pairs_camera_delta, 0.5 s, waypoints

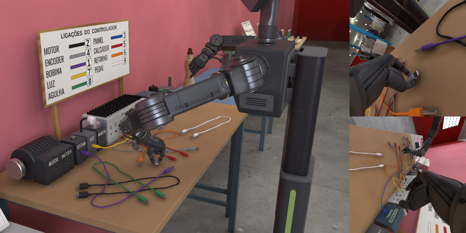R 88 -204 1839, -56 70 43, -30 31 -90, 18, tips 12 18 105, 13 60 105, 6 37 62, -9 34 55, -18 33 49. L -70 170 1452, -4 82 56, -97 9 -21, 4, tips 12 -26 104, 14 -48 105, 6 -38 53, -9 -36 47, -18 -36 43. Base. Camera 652, 2 -94 -33

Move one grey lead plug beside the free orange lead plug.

R: position x=+0 y=+0 z=+0 thumb thumb_x=+0 thumb_y=+0 thumb_z=+0 index index_x=+0 index_y=+0 index_z=+0 middle middle_x=+0 middle_y=+0 middle_z=+0 little little_x=+0 little_y=+0 little_z=+0 | L: position x=+0 y=+0 z=+0 grip=+6 thumb thumb_x=+0 thumb_y=+5 thumb_z=+0 index index_x=+0 index_y=-5 index_z=+0 ring ring_x=+0 ring_y=+1 ring_z=+0 little little_x=+0 little_y=+0 little_z=+0 | base forward=+0 left=+0 turn_left=+0.0
